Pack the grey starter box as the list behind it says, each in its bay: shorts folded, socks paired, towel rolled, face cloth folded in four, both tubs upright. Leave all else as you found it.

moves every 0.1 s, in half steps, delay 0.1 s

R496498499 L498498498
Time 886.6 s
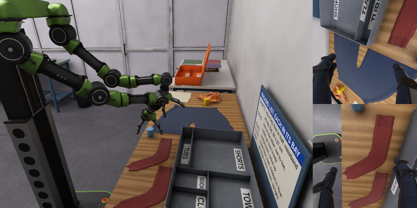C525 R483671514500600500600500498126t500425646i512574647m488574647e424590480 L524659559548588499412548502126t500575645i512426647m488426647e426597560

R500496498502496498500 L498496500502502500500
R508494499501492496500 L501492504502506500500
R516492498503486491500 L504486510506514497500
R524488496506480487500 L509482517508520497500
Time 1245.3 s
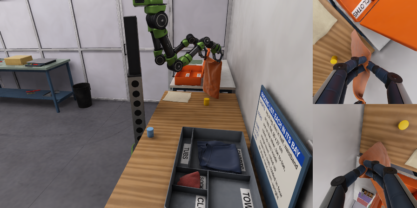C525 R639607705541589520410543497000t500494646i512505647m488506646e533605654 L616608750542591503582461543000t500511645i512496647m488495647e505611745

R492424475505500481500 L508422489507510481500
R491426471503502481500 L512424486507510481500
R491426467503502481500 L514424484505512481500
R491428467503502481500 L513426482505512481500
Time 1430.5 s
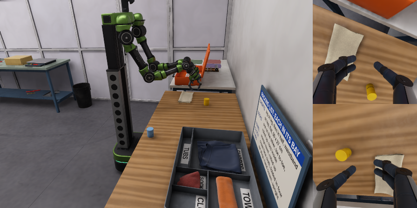C525 R586673690511599500402511519040t500471645i512528646m488528646e481633672 L594673740510599507599490503040t500529645i512472646m488472646e490634761

B517446533
B515453529
B513461523
B509470518
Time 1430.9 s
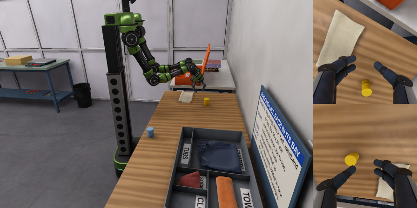C525 R594673681511599501401510509040t500471645i512528646m488528646e489633655 L596673731509599508599490513040t500529645i512472646m488472646e491634744

B506480512
hold
hold
hold
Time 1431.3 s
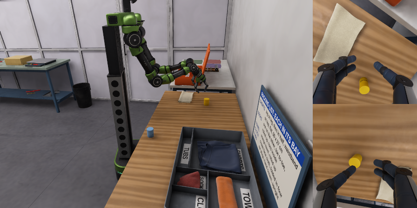C525 R596673679511599501401510506040t500471645i512528646m488528646e492633651 L597673729509599509598490516040t500529645i512472646m488472646e491634740

hold
hold
hold
hold
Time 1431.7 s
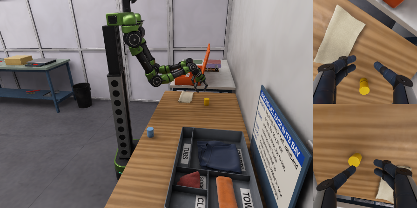C525 R596673680511599501401511506040t500471645i512528646m488528646e492633651 L597673730509599508598490516040t500529645i512472646m488472646e491634741

hold
hold
hold
R502500502t500492500i500508500m500508500 L495500505500496500500t500495500i500505500m500505500
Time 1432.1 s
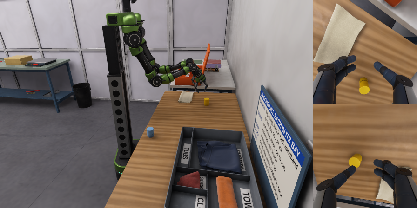C525 R596673679511599501401511506040t500471645i512528646m488528646e492633651 L597673730509599508598490516040t500529645i512472646m488472646e491634740

R507504503500502502500t500484500i500516500m500516500 L493502509498490500500
R513508504 L489506518496484503500t500495500
R517512507499502504500m500510500 L486508525496478503500t500497500
R522514509499504504500i500504500 L483510531496472503500t500492498i500506499m500506499
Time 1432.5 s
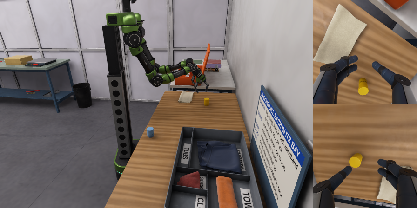C525 R598674680510600501401509507067t500457645i512542646m488542646e494632652 L596673732508599507597491522031t500524645i512476646m488476646e491634741

R526514510499504506500 L481510533494470503500t500498500i500502500m500502500
R526516510501504506500 L479512534494468503500t500501500i500500501m500500501
R528514510501504506500 L479512534494468503500i500498501m500498501
R528516510501504504500 L479512534494468503500
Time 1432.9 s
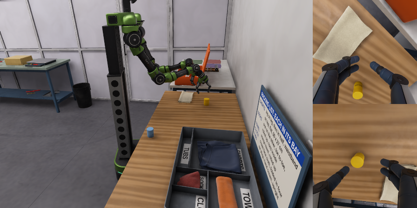C525 R602677682506600501401505509071t500455645i512544646m488544646e501628655 L593676738505600505591494540026t500522645i512478647m488478647e490635742

R526516510499504504500 L479512536495468505500
R526516510499504506500 L479512536495468505500
R526516510 L479512536495468505500
R522520509501502504500 L479516534494468503500
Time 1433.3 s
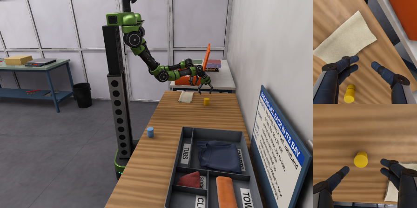C525 R608680684502600500401502512071t500455645i512544646m488544646e508623657 L589678744501600502582498558028t500523645i512478647m488478647e489635744

R515526506500502502500 L479520532494468503500
R507530503500502502500 L478526530496468503500
R502532502 L476532530496468503500
R498532500 L476536528496468503500
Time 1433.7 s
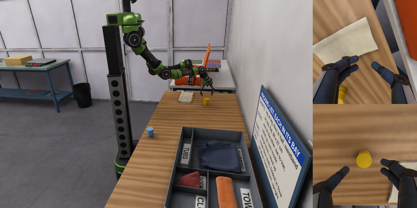C525 R610685685500600500401500513071t500455645i512544646m488544646e512619658 L586682750500600499568501573029t500523645i512478647m488478647e488636746

R498532498 L476538528496468503500
R498532498 L476538528497466505500
R498534498 L478538526496468503500
R498534498 L478538526494468503500
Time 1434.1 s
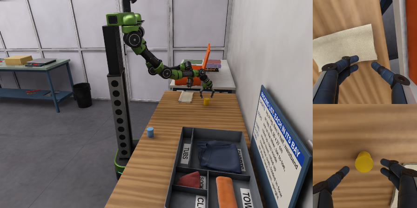C525 R611691685500600500401500513071t500455645i512544646m488544646e513618659 L582689755498600496552505585029t500523645i512478647m488478647e487636747

R498534498 L476536528494468503500
R498530498 L478534526496470503500
R496526499 L479530523496472503500
R498520498 L485524519498478502500
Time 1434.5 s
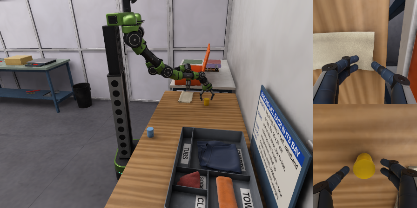C525 R611698685500600500401500513071t500455645i512544646m488544646e515616660 L578696760498600492535508593029t500523645i512478647m488478647e487636748

R498516500 L488518514498484502500
L493510507
L494504503500496500500
R496498499
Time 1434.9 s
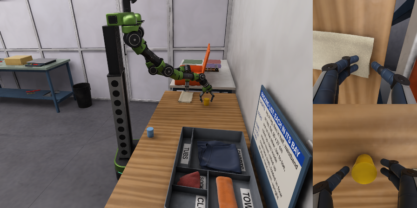C525 R611701685500600500401500513071t500455645i512544646m488544646e516615660 L577700762497600491526510596029t500523645i512478647m488478647e487636749

hold
hold
hold
hold
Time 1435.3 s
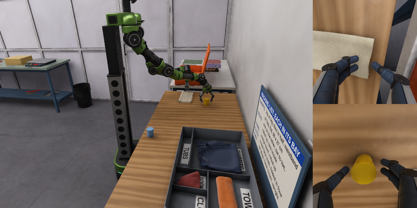C525 R610701685500600500401500513071t500455645i512544646m488544646e516615660 L576700762497600491525509596029t500523645i512478647m488478647e487636749

R497498496 L500496498
R497496494
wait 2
L498498498
hold
